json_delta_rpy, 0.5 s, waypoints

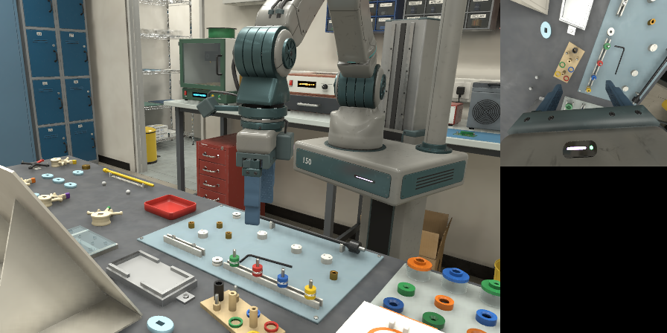R 575 261 164, 0 0 -100, -76 -65 0, 84. Camera 922 724 385, -56 -79 -27, -82 57 2

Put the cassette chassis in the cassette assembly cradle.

{"arm": {"position": {"x": 51.5, "y": 21.4, "z": -97.0}, "rotation": {"roll": 0.0, "pitch": 0.1, "yaw": -35.3}}}
